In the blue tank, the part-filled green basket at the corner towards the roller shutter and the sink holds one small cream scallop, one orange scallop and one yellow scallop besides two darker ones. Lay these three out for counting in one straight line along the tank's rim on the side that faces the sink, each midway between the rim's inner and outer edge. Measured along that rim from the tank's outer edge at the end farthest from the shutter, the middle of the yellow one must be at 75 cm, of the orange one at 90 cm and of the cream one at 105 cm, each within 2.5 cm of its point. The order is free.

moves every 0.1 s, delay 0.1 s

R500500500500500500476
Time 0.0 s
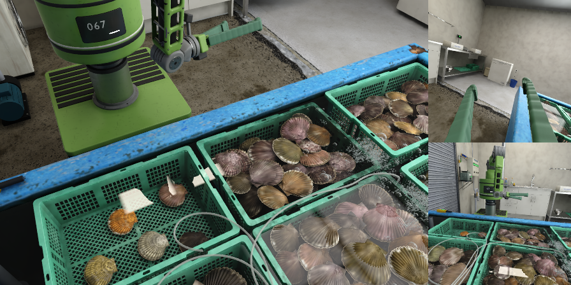C547 R524646524572507569566460436140e469544463

R499501498
R497502495
R493505488
R489508481
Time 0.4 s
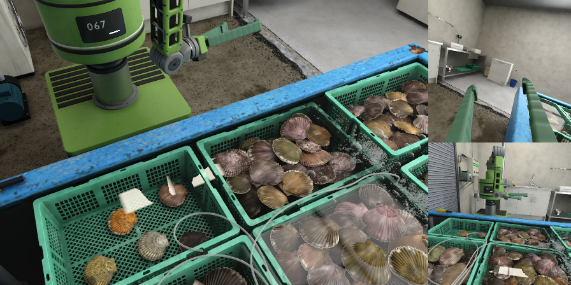C547 R523647522572507569566460436133e467545460

R484511472499499501500
R480514465497498502500
R477516460494496503500
R476518458491493505500
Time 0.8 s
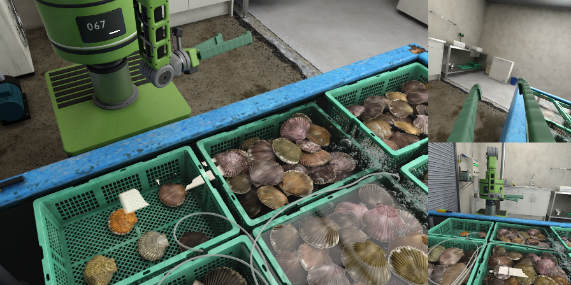C547 R513654505568513572570458442116e455547450

R475518457488490507500
R474518457486486508500
R474519457483482508500
R474519457481479508500
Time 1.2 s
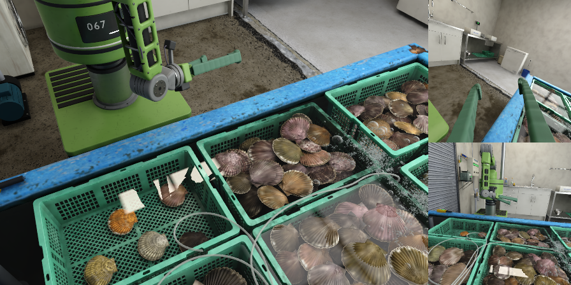C547 R502661488552533579583456464116e446541445

R474518458482476507500
R475517460483474506500
R476518460484472505500
R475517459485471503500
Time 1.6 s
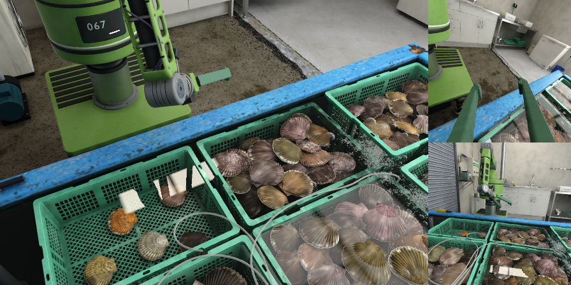C547 R491669469517557580591460509116e449541447

R474517458488470502500
R474517458490469501500
R474518457491469500500
R474518456492469499500
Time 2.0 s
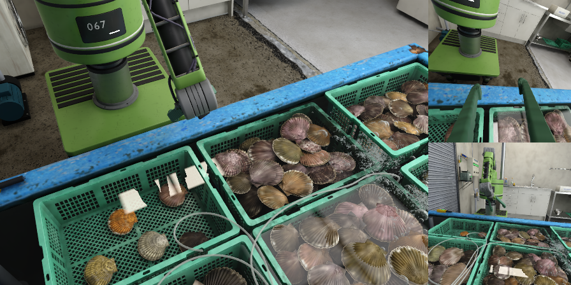C547 R479677449482569570577466554116e454552448

R473518456493468498500
R474518456494468498500
R475517456495468497500
R474517455496468497500
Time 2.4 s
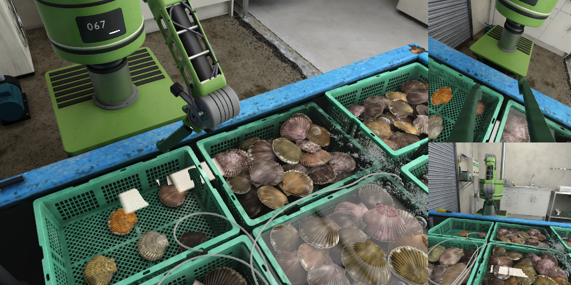C547 R467684429457576549542469585116e457563450

R474518455496468496500
R475519455495468496500
R476518455494468496500
R476518456494467497500
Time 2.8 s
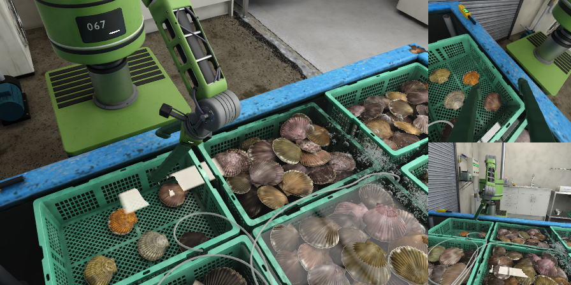C547 R454693406444581516491474596116e457562450

R476517456493467497500
R477517457492468497500
R478517458491469498500
R479518458490469499500
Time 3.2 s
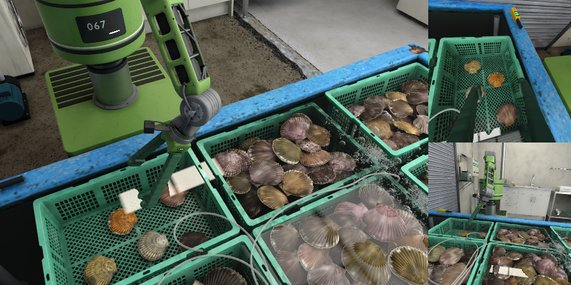C547 R443701386447583481447486584116e455554448

R479518459490472499500
R480517461490475500500
R480519461490478501500
R479521460491482501500
